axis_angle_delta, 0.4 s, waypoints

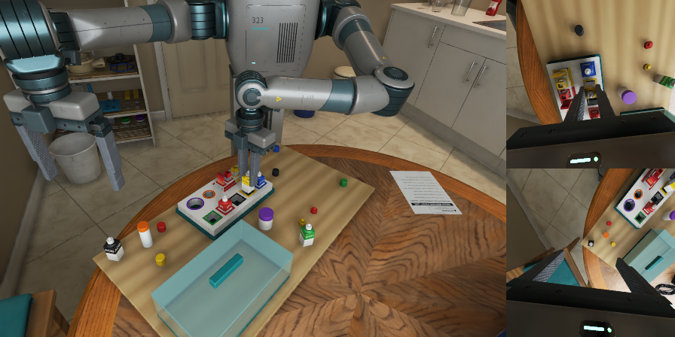R 647 -480 1014, 0 0 -100, 35 94 0, 128. L 497 -141 848, 0 0 -100, 77 64 0, 25. Camera 1129 -252 1382, -78 15 -61, 17 99 3

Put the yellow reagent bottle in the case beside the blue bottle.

right position: 0.0 0.0 0.0
left position: 0.0 0.0 -0.7; rotation: -0.76 0.65 0.00 0.5; gripper: 1.5
